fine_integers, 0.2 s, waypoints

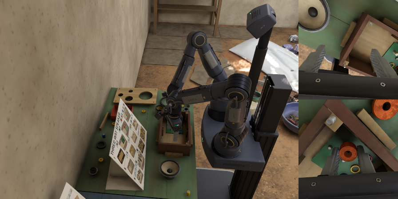R 358 -101 53, 0 0 -100, -66 -75 0, 31. L 358 168 197, 0 -1 -100, 38 -93 1, 82. Base. Camera 386 1191 1209, 7 -79 -61, -100 -10 1
35811,-10103,5323,-29365,11139,7,3080,35838,16832,19728,30770,6011,-11,8189,0,0,0

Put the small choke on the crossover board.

35811,-10103,4323,-29365,11133,-4,26,35833,16818,19734,30852,5906,-23,8189,-13,26,-2
